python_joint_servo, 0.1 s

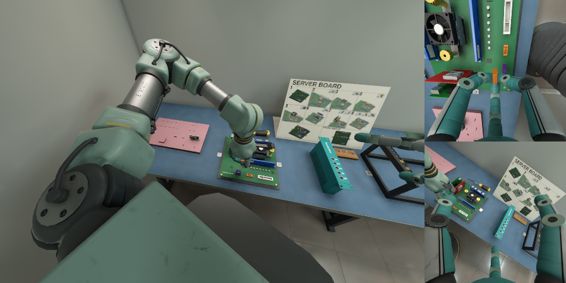R joints 78 47 -36 135 -133 106 -76, 456 -131 372, 60 53 -60, 60 -79 -11, 142, tips 0 -82 147, 71 41 147, -71 41 147. L joints 104 39 -116 128 102 -78 168, 415 154 93, 13 -5 -99, -56 -83 -3, 2, tips 0 10 146, 8 -5 146, -6 -3 145. Torso joints 363. Base. Head 38 48. Camera 88 48 575, 52 41 -75, 61 -79 0
right.servo_j([1.366, 0.825, -0.627, 2.361, -2.323, 1.858, -1.335])
right.gripper.move(0.142)
right.move_thumb(0.000, -0.082, 0.147)
right.move_index(0.071, 0.041, 0.147)
right.move_middle(-0.071, 0.041, 0.147)
left.servo_j([1.816, 0.676, -2.031, 2.230, 1.783, -1.369, 2.932])
left.gripper.move(0.002)
left.move_thumb(0.000, 0.010, 0.146)
left.move_index(0.008, -0.005, 0.146)
left.move_middle(-0.006, -0.003, 0.145)
torso.move(0.363)
base.move(0.000, 0.000, 0.000)
head.move(0.659, 0.841)

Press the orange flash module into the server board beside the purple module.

right.servo_j([1.368, 0.824, -0.626, 2.362, -2.323, 1.859, -1.334])
left.servo_j([1.771, 0.543, -2.021, 2.104, 1.890, -1.341, 2.895])
left.gripper.move(0.027)
left.move_thumb(0.001, -0.014, 0.130)
left.move_index(-0.020, 0.015, 0.121)
left.move_middle(0.019, 0.011, 0.125)
